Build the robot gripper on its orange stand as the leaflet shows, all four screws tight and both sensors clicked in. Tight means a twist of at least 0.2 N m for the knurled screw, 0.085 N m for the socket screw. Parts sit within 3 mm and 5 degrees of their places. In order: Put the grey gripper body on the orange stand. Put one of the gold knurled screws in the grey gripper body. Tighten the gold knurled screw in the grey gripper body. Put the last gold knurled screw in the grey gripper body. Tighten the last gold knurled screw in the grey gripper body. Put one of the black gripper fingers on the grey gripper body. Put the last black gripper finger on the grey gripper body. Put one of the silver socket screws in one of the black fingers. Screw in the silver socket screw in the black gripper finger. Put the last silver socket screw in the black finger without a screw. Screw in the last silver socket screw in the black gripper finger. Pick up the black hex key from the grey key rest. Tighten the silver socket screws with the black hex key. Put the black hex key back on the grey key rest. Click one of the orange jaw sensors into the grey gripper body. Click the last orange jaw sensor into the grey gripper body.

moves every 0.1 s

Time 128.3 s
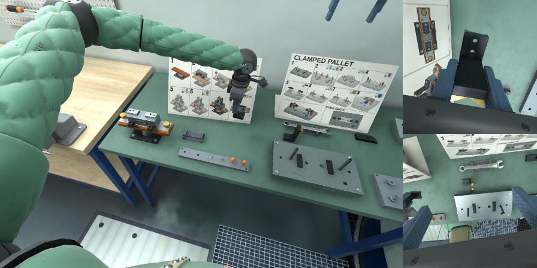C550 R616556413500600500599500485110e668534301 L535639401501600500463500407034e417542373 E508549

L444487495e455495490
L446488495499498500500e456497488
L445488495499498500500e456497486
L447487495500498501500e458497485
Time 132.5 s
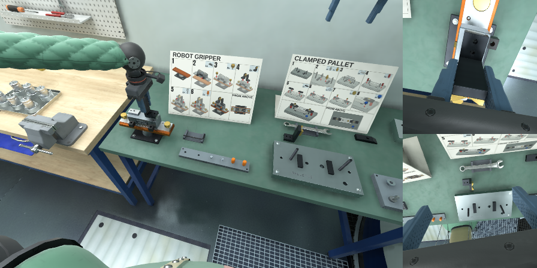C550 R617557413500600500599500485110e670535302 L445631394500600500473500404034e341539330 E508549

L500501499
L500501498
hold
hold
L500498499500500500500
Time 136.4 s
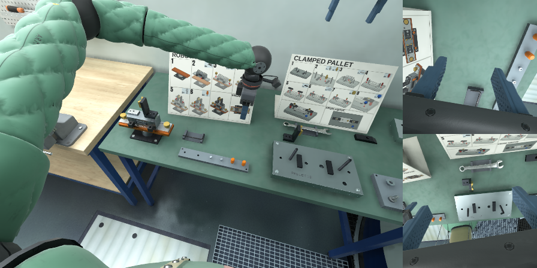C550 R616557413500600500599500485110e668534302 L547631387499600499471499404062e427538374 E508549

L553506496e557515504
L553506496501501499500
L554507495
L554505496e558516496
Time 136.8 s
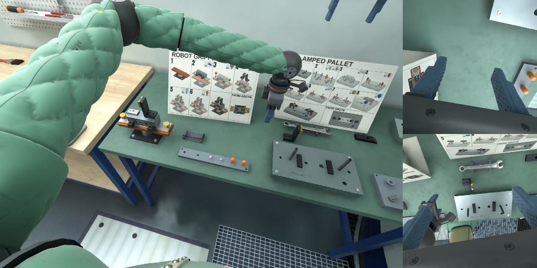C550 R616557413500600500599500485110e668534302 L570635386499600500470499405062e449543375 E508549

L553505496e560516494
Re495502507 L553505496e559519492
L552505495e558518488
L546507495501501500500e553520487
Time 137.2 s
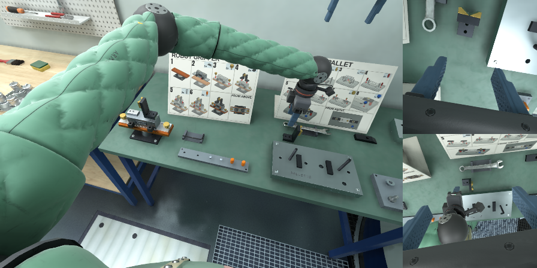C550 R616557413500600500599500485110e668534302 L594638384499600499470499405062e472548371 E508549

L535502498e542515488
L520502498
L508499499
L501498499500500499500
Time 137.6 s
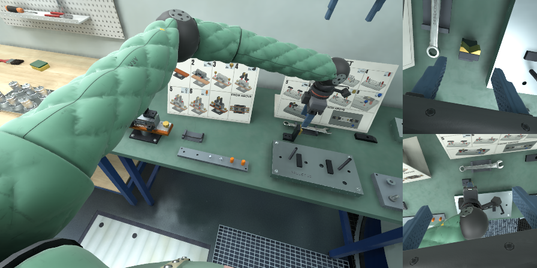C550 R615556413500600500599500485110e667534302 L604639384498600500469500405062e483550368 E508549

hold
hold
hold
hold
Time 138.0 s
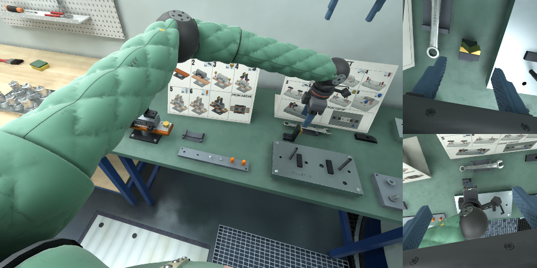C550 R615556413500600500599500485110e667534302 L605639384499600500469500405062e483550368 E508549

L498498499
L497498499
hold
hold
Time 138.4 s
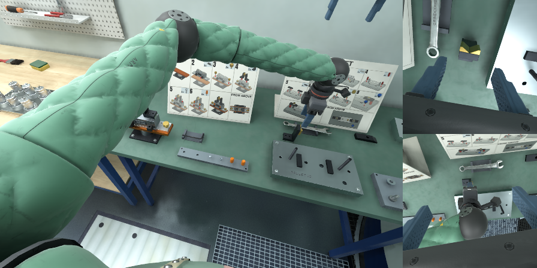C550 R615556413500600500599500485110e667534302 L604639384499600500469500405062e482550368 E508549

hold
L499500500
L499511500500499500500
L499523500500498499500
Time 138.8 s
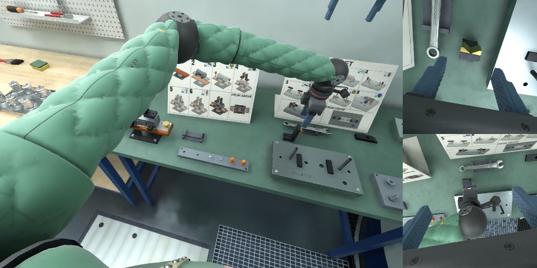C550 R615556413500600500599500485110e667534302 L605641384499600500470500405062e483551368 E508549

L498531500e511526496
L498533500e512525494
L499523499
L499512498
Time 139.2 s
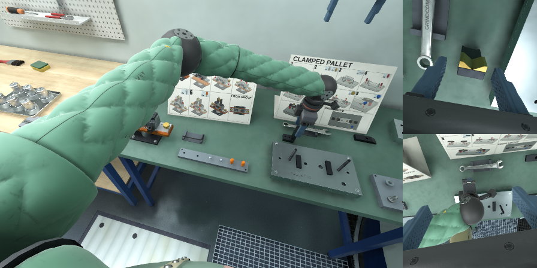C550 R615558413500600500599500485110e667535302 L604656384500600500471500404062e484560367 E508549

L499506498501500500500
hold
L499498499
L498498499500500500460
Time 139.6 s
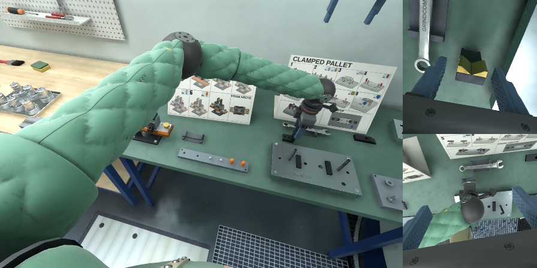C550 R615558413500600500599500485110e667535302 L604658384500600500471500404062e485561367 E508549

L498498499500500500460
L499498499500500500460
L499498499500500500460
L499498499500500500466
hold
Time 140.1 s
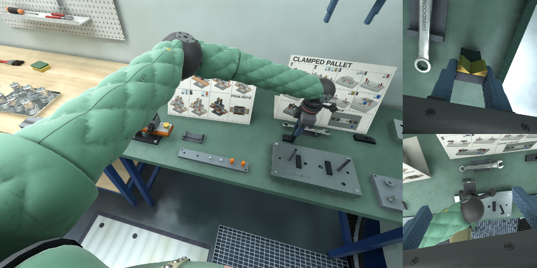C550 R615558413500600500599500485110e667535302 L604658384499600500471500404034e485561367 E508549

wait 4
L498487499
L495476499
L485470501
L472470503e478486507
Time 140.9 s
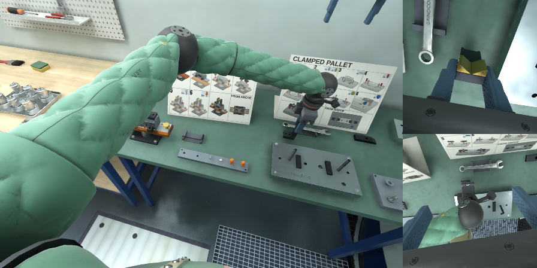C550 R615558413500600500599500485110e667535302 L601650384499600500471500404034e480557368 E508549

L458475507e467488510
L449483509e459491510
L444488510500499500500e455495510
L445486510e454493507
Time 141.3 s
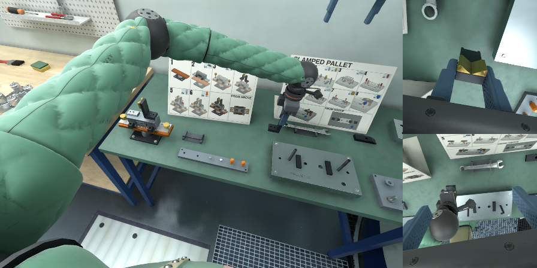C550 R615558413500600500599500485110e667535302 L582643388500600501472501404034e461550373 E508549

L445490508e455497505
L445488509e454495503
L446488508e455496501
L445488509e454496499
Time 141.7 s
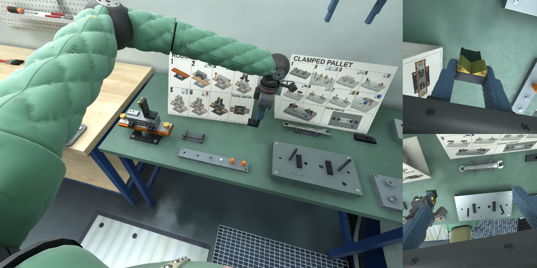C550 R616558413500600500599500485110e668535302 L559639392500600501472501404034e438544375 E508549

L445488510e457497498
L444489509e456499496
L444488509e457497494
L444490508e457500492
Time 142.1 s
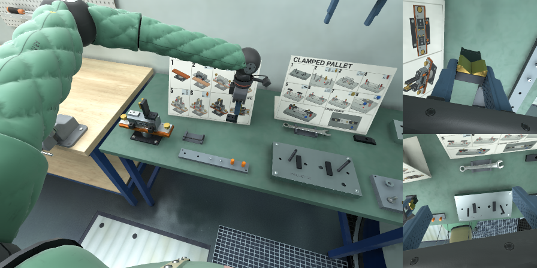C550 R616559413500600500599500485110e669535301 L536636396500600500472500404034e416542372 E508549

L445486510500499500500e457495490
L446488509e460497489
L445488509e459498487
L445488508e461500486
